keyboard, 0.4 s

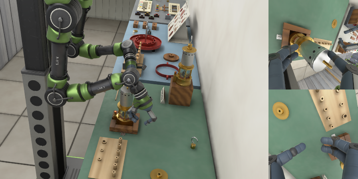R 98 880 1092, 0 100 0, -89 0 45, 34, tips 0 -26 130, 12 25 130, -12 25 131. L 46 836 1313, 7 81 -58, 8 -58 -81, 75, tips 0 46 146, 12 -46 147, -12 -46 147. Base. Camera 1901, 4 54 84, 100 -8 0

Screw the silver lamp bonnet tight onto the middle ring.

R> x1 L> r7 s1 i2 x1 thumb 0 2 -1
